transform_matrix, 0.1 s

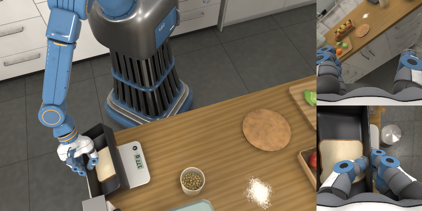R 303 -704 71, 44 -24 -87, -69 -71 -15, 0, tips 0 -10 114, 15 8 120, -15 7 119. L 413 43 255, 52 -72 -45, -85 -37 -38, 115, tips 0 72 116, 15 -71 117, -15 -71 117. Camera 696 -803 900, -32 42 -85, 85 53 -6
right matrix: 0.577 -0.690 0.437 0.303 -0.663 -0.709 -0.243 -0.704 0.477 -0.149 -0.866 0.071; gripper: 0.000; thumb: 0.000 -0.010 0.114; index: 0.015 0.008 0.120; middle: -0.015 0.007 0.119
left matrix: -0.104 -0.845 0.524 0.413 -0.584 -0.374 -0.720 0.043 0.805 -0.381 -0.455 0.255; gripper: 0.115; thumb: 0.000 0.072 0.116; index: 0.015 -0.071 0.117; middle: -0.015 -0.071 0.117

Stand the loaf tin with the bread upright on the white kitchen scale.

right matrix: 0.604 -0.695 0.390 0.307 -0.634 -0.715 -0.295 -0.698 0.484 -0.069 -0.872 0.074; thumb: 0.001 0.006 0.101; index: 0.014 -0.016 0.102; middle: -0.018 -0.015 0.103
left matrix: -0.105 -0.845 0.524 0.413 -0.584 -0.374 -0.720 0.043 0.805 -0.381 -0.455 0.255
